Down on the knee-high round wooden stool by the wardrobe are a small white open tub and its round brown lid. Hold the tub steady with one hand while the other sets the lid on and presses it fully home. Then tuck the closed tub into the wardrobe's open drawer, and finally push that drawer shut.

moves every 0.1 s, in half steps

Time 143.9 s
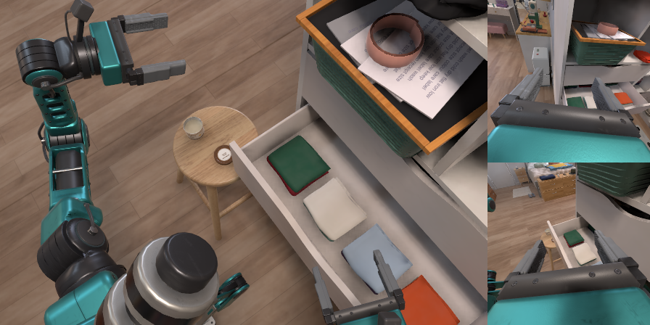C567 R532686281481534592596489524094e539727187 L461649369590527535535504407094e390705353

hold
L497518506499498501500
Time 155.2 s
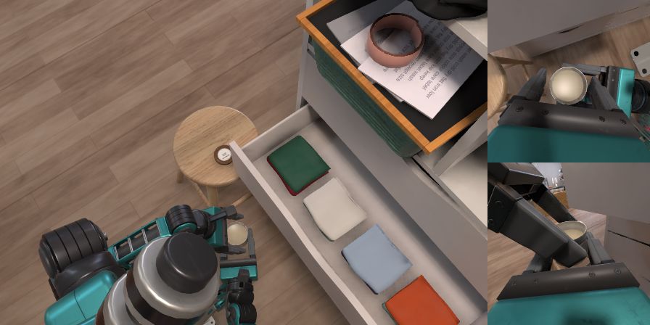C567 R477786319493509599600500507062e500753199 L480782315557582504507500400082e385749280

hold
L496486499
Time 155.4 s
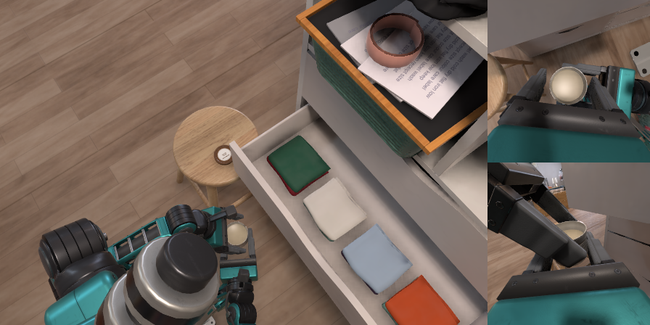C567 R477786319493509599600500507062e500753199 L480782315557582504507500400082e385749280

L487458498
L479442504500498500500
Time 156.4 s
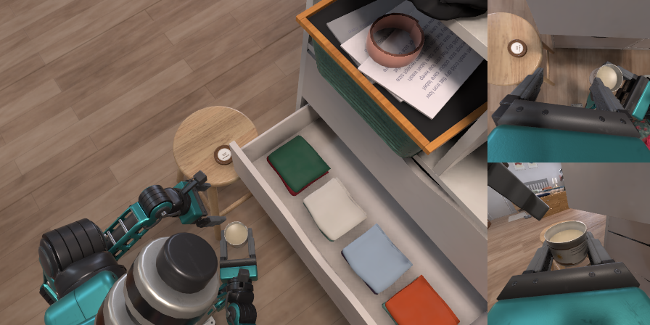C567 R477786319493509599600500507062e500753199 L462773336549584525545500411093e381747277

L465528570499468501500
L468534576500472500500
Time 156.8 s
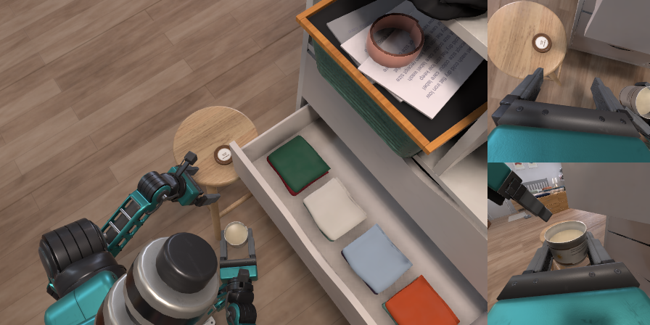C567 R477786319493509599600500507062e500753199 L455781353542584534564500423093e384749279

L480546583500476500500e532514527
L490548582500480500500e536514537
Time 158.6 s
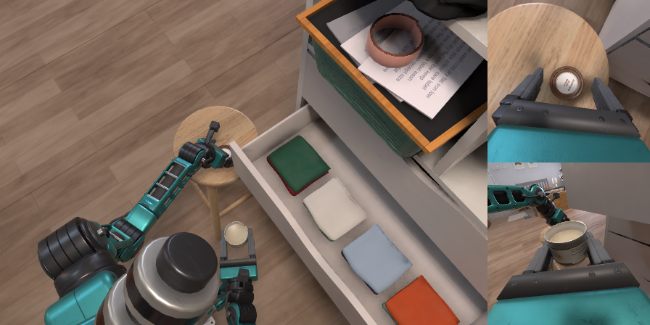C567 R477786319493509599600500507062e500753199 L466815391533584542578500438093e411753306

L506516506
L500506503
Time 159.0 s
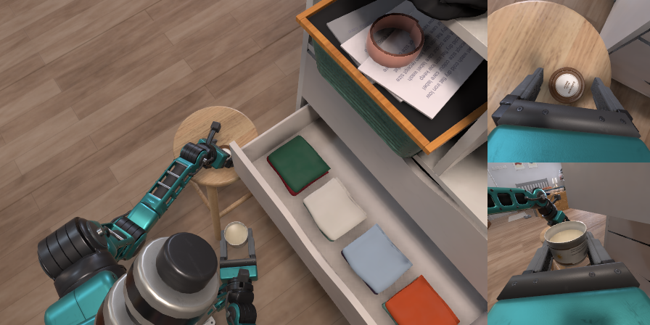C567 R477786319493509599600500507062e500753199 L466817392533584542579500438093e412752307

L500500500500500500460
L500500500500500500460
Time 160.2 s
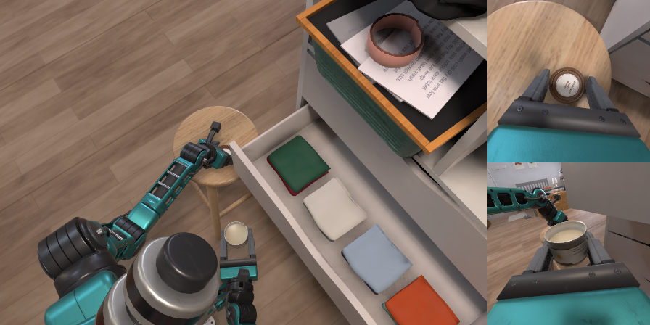C567 R477786319493509599600500507062e500753199 L466817392533584542578500438071e412752307

L494470491
L486440480e478506471
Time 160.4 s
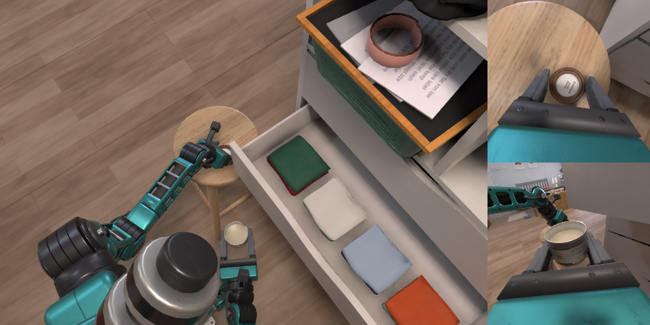C567 R477786319493509599600500507062e500753199 L465814391533584542579500438071e410753306

L476426467500502500500
L470424454500504500500
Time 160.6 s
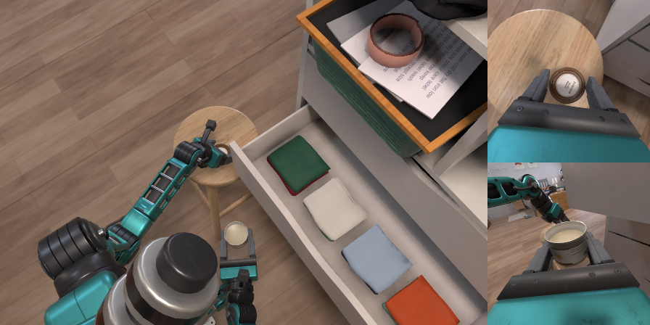C567 R477786319493509599600500507062e500753199 L463806388533584542578500438071e407753302

L461428440500506500500
L459436429500508500500
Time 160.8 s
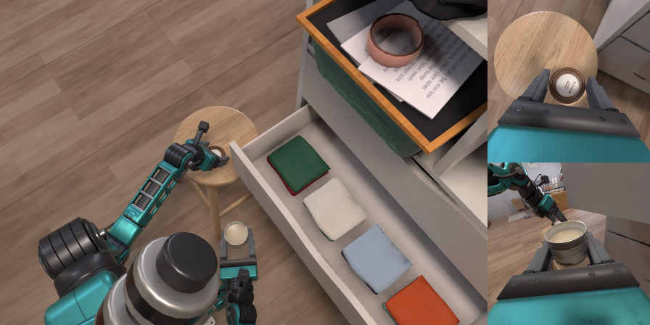C567 R477786319493509599600500507062e500753199 L459798381534584542577500436071e400753296

L464440426499510501500
L474442422497512500500e456490448
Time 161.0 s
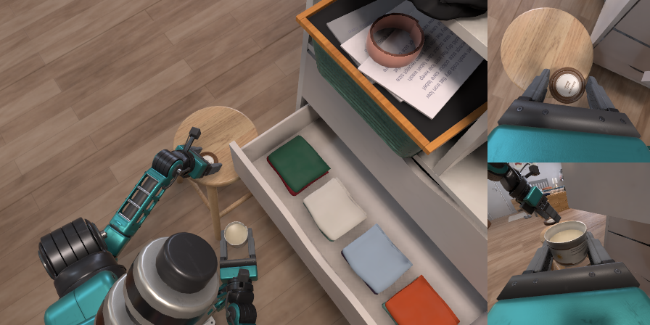C567 R477786319493509599600500507062e500753199 L455791373535584541575501434071e394752291

L490444418499516499500
L503444414500520500500
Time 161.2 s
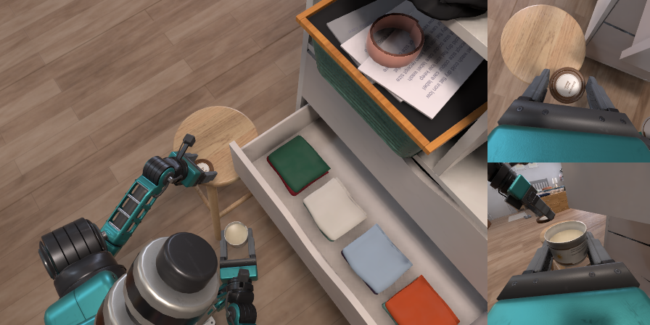C567 R477786319493509599600500507062e500753199 L453784364538584538571500429071e389751285

L517448411499522501500
L527452410497526500500
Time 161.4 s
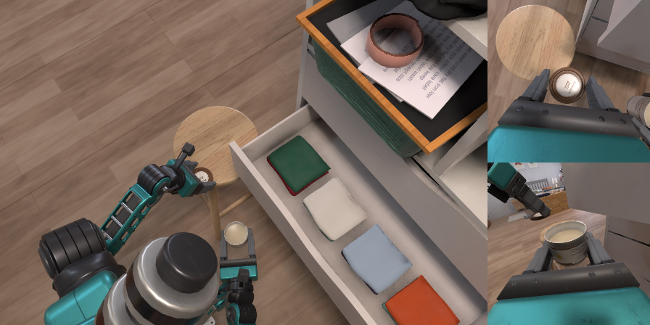C567 R477786319493509599600500507062e500753199 L455778355541584535565501424071e386750281

L534458414499528499500
L538466419500530500500
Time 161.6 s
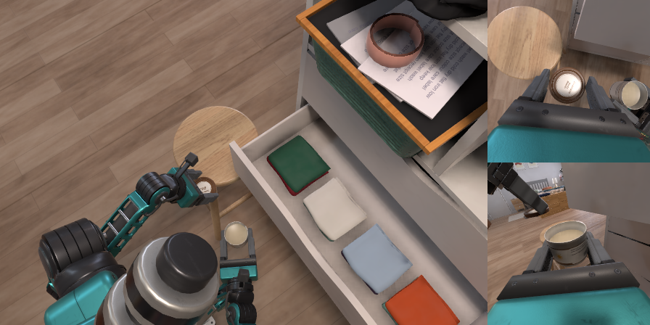C567 R477786319493509599600500507062e500753199 L458773345544584531557500418071e384749279

L542476423500532500500e499498496
L545484429499534499500e506502503
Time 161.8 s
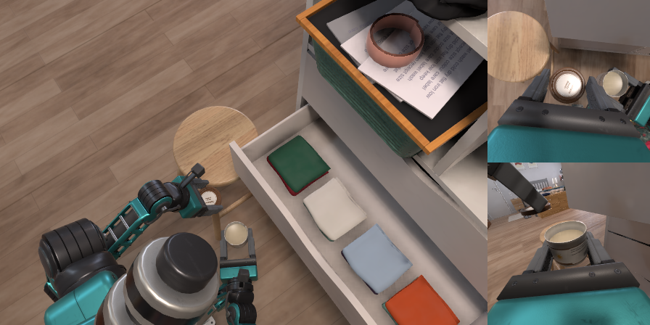C567 R477786319493509599600500507062e500753199 L463770337547584526546501411071e383748278

L551490434499534499500
L553496437500536500500
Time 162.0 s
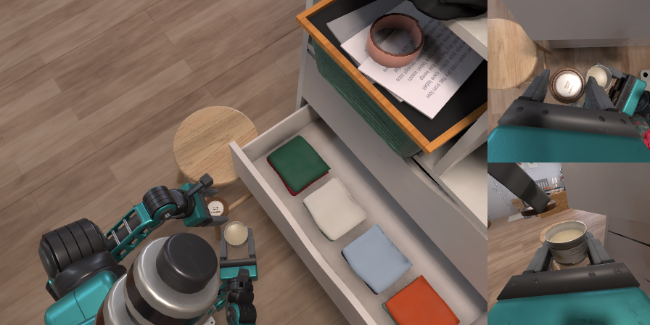C567 R477786319493509599600500507062e500753199 L468769329551584519535500406071e384749279

L553500437500536500500
L549502441500534500500
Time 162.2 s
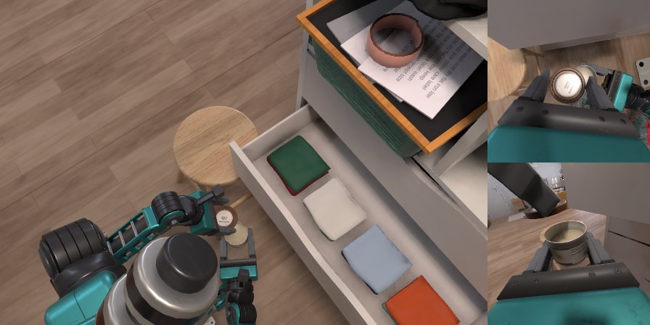C567 R477786319493509599600500507062e500753199 L474769322553584512521501402071e386750282

L537514455499526501500
L525526471497516500500
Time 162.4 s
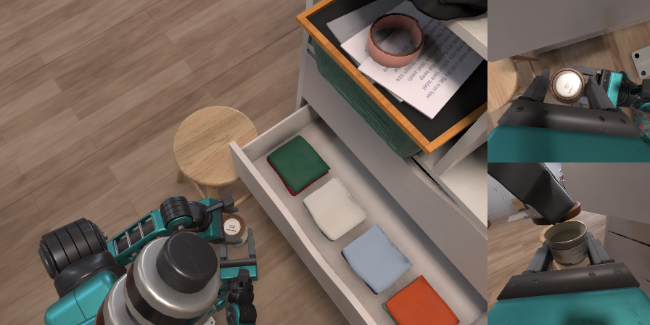C567 R477786319493509599600500507062e500753199 L479771317553585506511501401071e388751284

L512520486499508499500
hold
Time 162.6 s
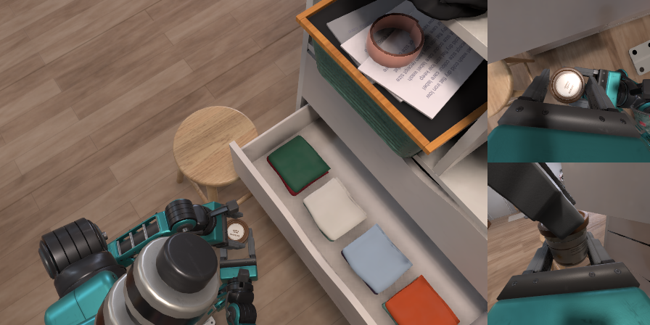C567 R477786319493509599600500507062e500753199 L480773315553584504507500400071e388751284

hold
hold
hold
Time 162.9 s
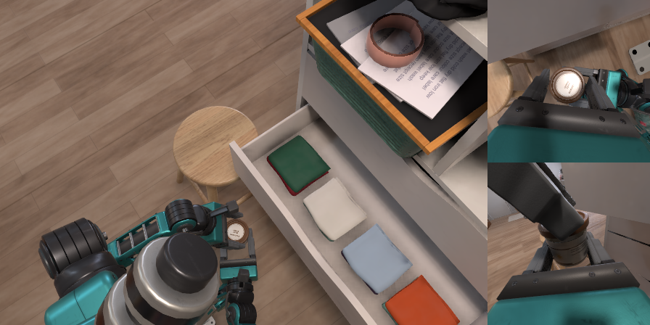C567 R477786319493509599600500507062e500753199 L480773315554584504507500400071e388751284

L500506500
L500512500
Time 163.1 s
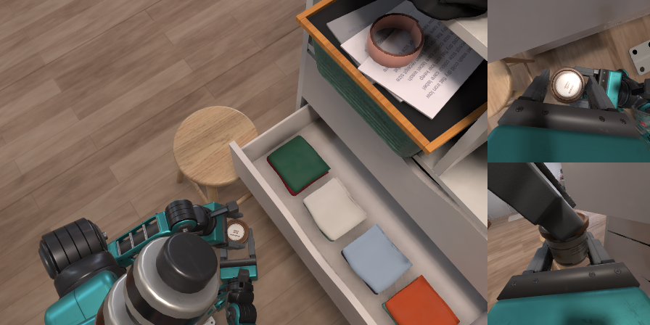C567 R477786319493509599600500507062e500753199 L480774315554584504507500400071e387750284

L500514500
L500512500e499498490
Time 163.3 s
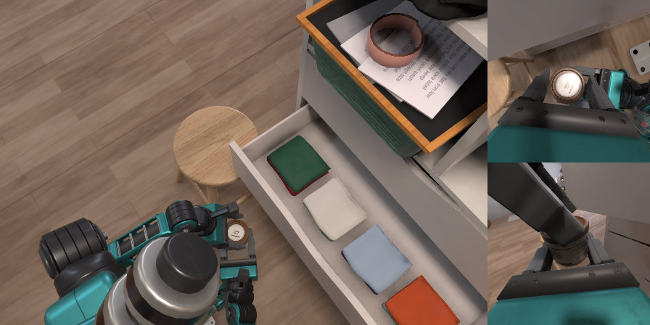C567 R477786319493509599600500507062e500753199 L480776315554584504507500400071e387750284

L500512500e499498490
L500514500e497498494
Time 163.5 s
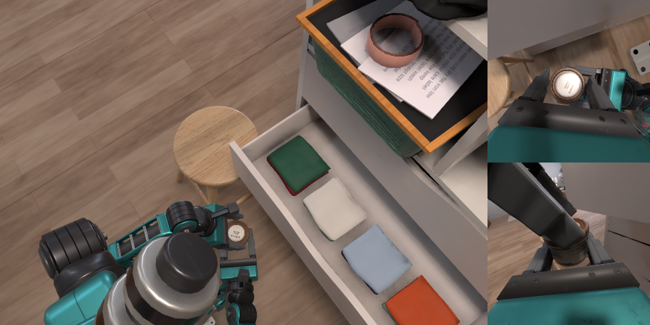C567 R477786319493509599600500507062e500752199 L480777315554584504507500400071e387750282

L500514500e497500497
L499514501
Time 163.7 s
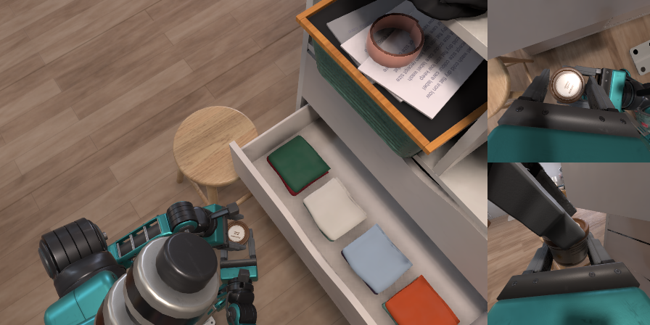C567 R477787319493510599600500507062e500753199 L480777315554584504507500400071e387750282

L499516501
L499518501
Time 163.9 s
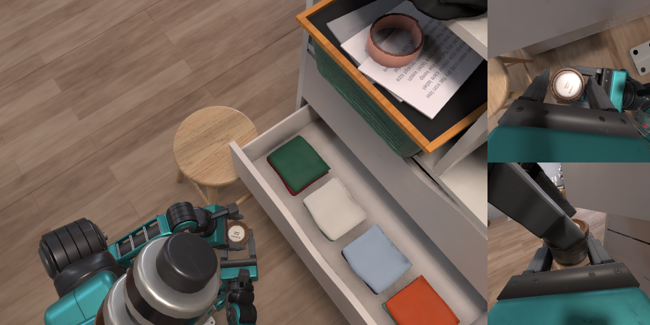C567 R477787319493510599600500507062e500753199 L480778316554584504507500400071e386750282

hold
hold
hold
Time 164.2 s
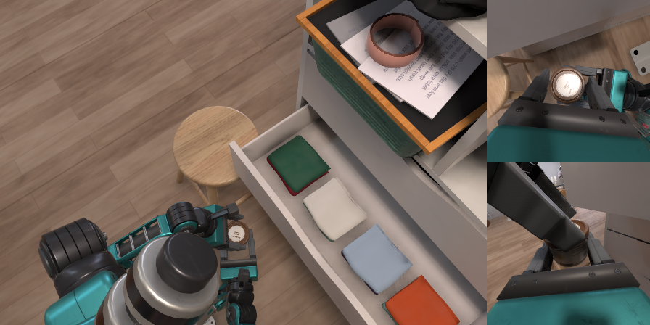C567 R477787319493510599600500507062e500753199 L480778316554584504507500400071e386750282

L500506500
L499498499
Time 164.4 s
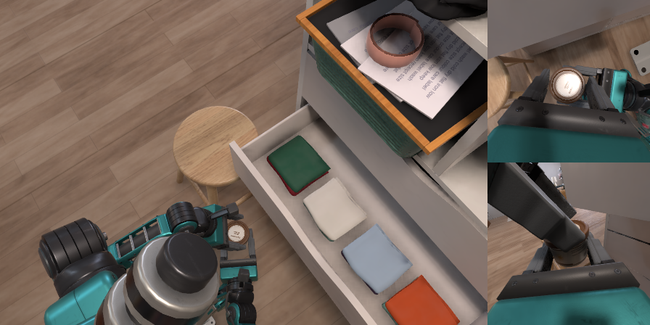C567 R477786319493510599600500507062e500753199 L480778316554584504508500400071e386750282

L499494499
L500494497
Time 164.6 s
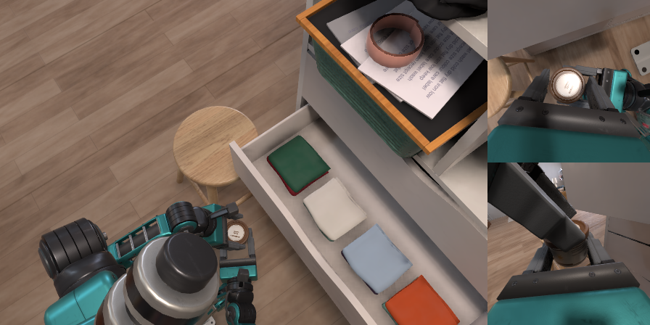C567 R477786319493509599600500507062e500753199 L480777316554584505508501400071e387750282

L501496499
hold
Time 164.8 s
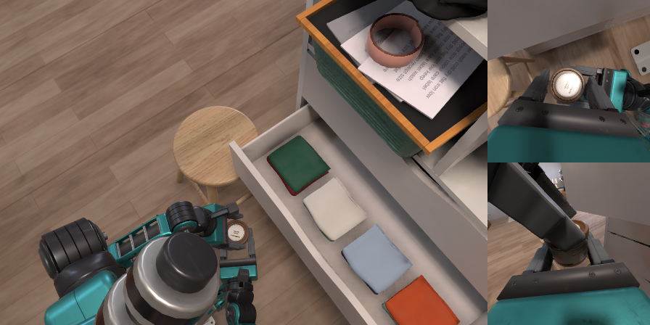C567 R477785319493509599600500507062e500753199 L480776316553584504508500400071e387750283

hold
R499504499500500500532 L500502497
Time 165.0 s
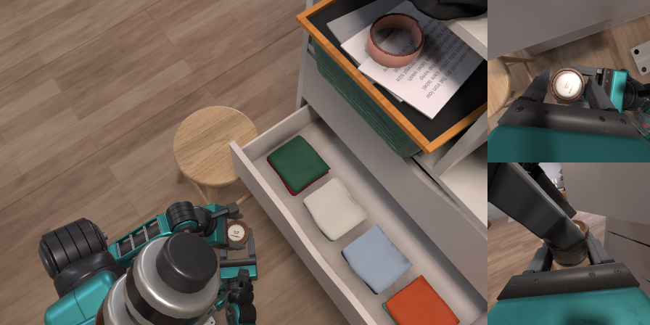C567 R477785319493509599600500507062e500753199 L480777316553584504508500400071e387750283

hold
L500502500
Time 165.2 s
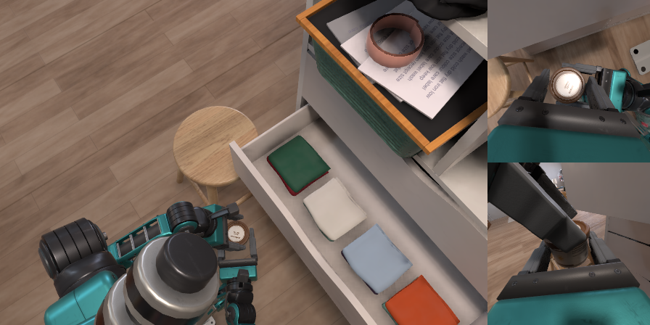C567 R477786319493508599600500507076e500753199 L480777315553584504507500400071e387750283

hold
Re511498503
